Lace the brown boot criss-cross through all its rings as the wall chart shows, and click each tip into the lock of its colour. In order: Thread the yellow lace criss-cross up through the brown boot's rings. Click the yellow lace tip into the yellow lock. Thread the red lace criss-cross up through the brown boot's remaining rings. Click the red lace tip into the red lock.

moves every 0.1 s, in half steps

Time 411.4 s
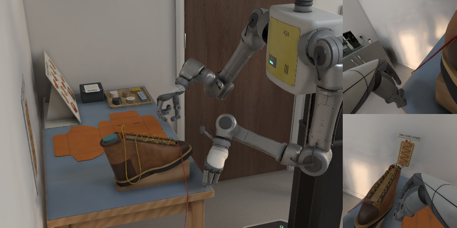C525 R492687636500591458405487472004t517536622i519565624m507547580r489544571e552689732 L524731591476597502520503598004t517464622i519434624m507453580r489457571e623703588

hold
hold
hold
hold
hold
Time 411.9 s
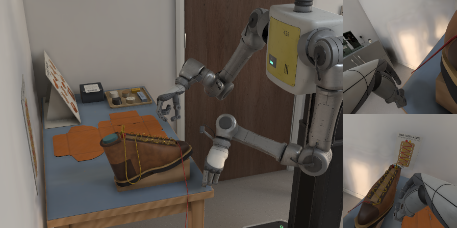C525 R492687636500591458405487472004t517536622i519565624m507547580r489544571e552689732 L524731591476597502520503598004t517464622i519434624m507453580r489457571e623703588

hold
hold
hold
hold
hold
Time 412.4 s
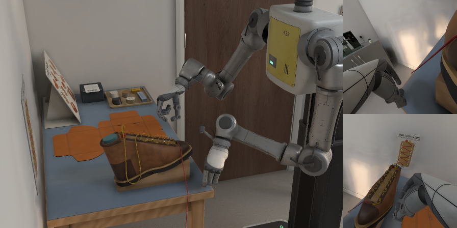C525 R492687636500591458405487472004t517536622i519565624m507547580r489544571e552689732 L524731591476597502520503598004t517464622i519434624m507453580r489457571e623703588

hold
hold
hold
hold
L504494492502506504500
